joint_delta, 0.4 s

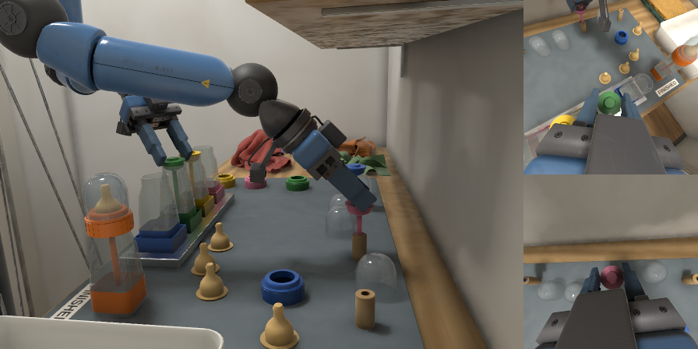R joints -8 27 50 0 -33 1, 727 -121 113, 69 10 -72, 14 -99 0, 42. L joints -38 -15 111 0 -52 0, 407 -43 163, 54 -43 -72, -62 -78 -1, 42. Torso joints 822. Base. Camera 700 -765 306, -18 95 -24, 98 17 -5

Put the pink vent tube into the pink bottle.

R500500502500498500498 L500500500500499500514 B500500500
